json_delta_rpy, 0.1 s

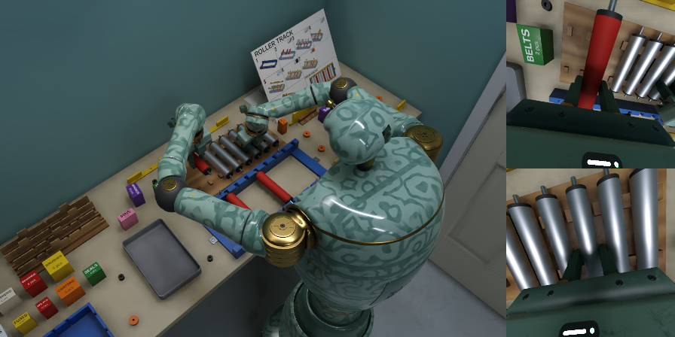R 585 -38 877, 26 2 -97, 10 -100 0, 31. L 564 191 976, -1 0 -100, 10 -100 0, 31. Base. Camera -296 609 2134, 49 -38 -79, -59 -80 1

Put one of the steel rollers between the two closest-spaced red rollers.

{"right": {"position": {"x": -0.2, "y": -0.1, "z": 2.1}, "grip": 0.00}, "left": {"position": {"x": -1.8, "y": -1.6, "z": -0.3}, "grip": 0.00}}
